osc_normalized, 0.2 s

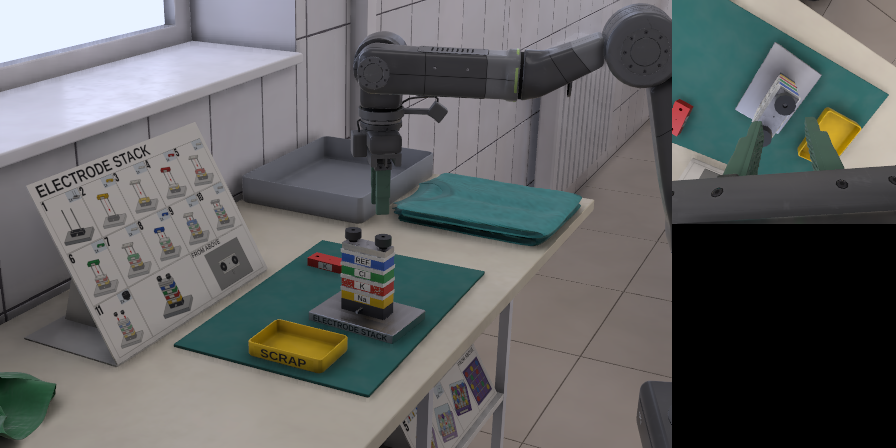R 604 -72 218, -1 0 -100, -26 97 1, 40. Camera 446 1399 739, 14 -92 -35, -99 -15 0

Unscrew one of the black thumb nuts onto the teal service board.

[0.000, 0.001, -0.022, 0.004, -0.009, -0.005, 0.28]
